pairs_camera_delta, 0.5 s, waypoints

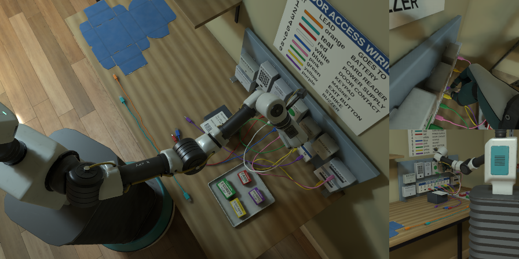R 382 25 1064, 38 13 91, 52 79 -32, 0, tips 7 37 123, 16 56 125, 7 45 63, -10 43 56, -22 42 51. Base. Camera 1216, -5 -36 -93

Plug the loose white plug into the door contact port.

position x=+0 y=+0 z=+0 rotation rx=+0.1 ry=+0.2 rz=+0.0 thumb thumb_x=+19 thumb_y=+27 thumb_z=-12 index index_x=+5 index_y=-25 index_z=-12 middle middle_x=+0 middle_y=+0 middle_z=+0 ring ring_x=+0 ring_y=+0 ring_z=+0 little little_x=+1 little_y=-1 little_z=+1 | base forward=+0 left=+0 turn_left=+0.0
